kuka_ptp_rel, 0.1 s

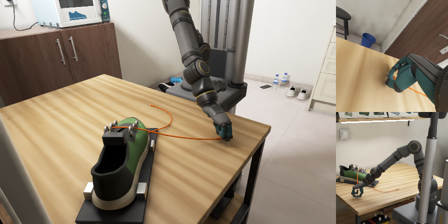R joints 10 28 49 117 34 8 -58, 400 322 806, -5 17 -98, 56 82 12, 0, tips 15 32 90, 16 44 92, 6 38 53. Torso joints 424. Base. Camera 893 537 1193, -66 -57 -48, -64 77 -4

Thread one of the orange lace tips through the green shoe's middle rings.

PTP_REL {A1 0.08, A2 0.35, A3 0.13, A4 0.11, A5 -0.08, A6 -0.36, A7 -0.16}
GRIP(0.3)
SET_thumb({thumb_x -0.5, thumb_y -3.0, thumb_z 1.5})
SET_index({index_x -1.5, index_y 2.9, index_z 2.8})
